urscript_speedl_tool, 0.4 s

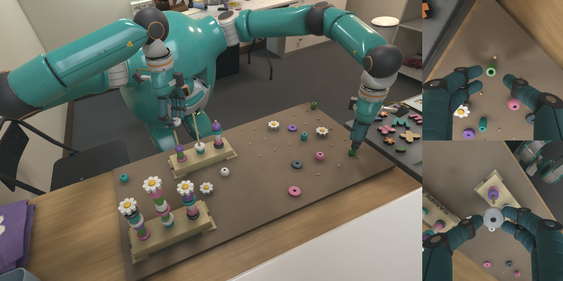R -143 380 541, -1 100 1, 27 0 96, 25, tips 0 -22 146, 12 21 147, -12 20 147. L 351 510 533, 1 100 0, -52 0 -86, 27, tips 0 23 146, 12 -22 147, -12 -21 147. Base. Camera 581, -8 65 75, 99 12 0

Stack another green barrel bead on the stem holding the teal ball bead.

speedl(in_tool([0.025, 0.004, 0.053, 0.00, 0.00, 0.00]), a=5) # right
rq_move(235) # right
set_thumb([0.000, 0.000, 0.000]) # right
set_index([0.000, 0.000, 0.000]) # right
set_middle([0.000, 0.000, 0.000]) # right
speedl(in_tool([-0.003, 0.000, 0.076, 0.00, 0.00, 0.00]), a=5) # left
rq_move(221) # left
set_thumb([0.000, -0.015, 0.000]) # left
set_index([0.000, 0.015, 0.000]) # left
set_middle([0.000, 0.012, 0.000]) # left
set_base([0.000, 0.000, 0.000])
